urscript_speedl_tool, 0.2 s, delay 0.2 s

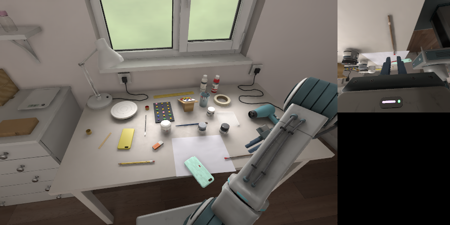R 384 606 412, -71 70 -10, 14 0 -99, 17. Base. Head -11 42. Camera 1421, 0 67 74, 100 0 0

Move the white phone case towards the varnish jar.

speedl(in_tool([-0.070, 0.009, 0.063, 0.27, 0.34, 0.31]), a=5)
rq_move(187)
set_base([0.000, 0.000, 0.00])
set_head([0.00, 0.00])
